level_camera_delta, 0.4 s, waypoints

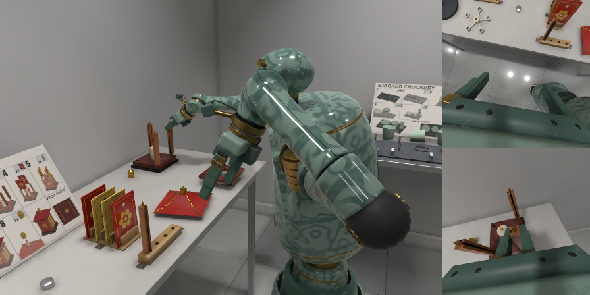R -257 470 1625, -71 61 35, 44 -1 90, 17. L -14 321 675, -43 90 4, 40 15 90, 110. Base. Camera 649, -1 33 94, 100 2 0

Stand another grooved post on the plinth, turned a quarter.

R499511500500500500483 L499500500 B500500500
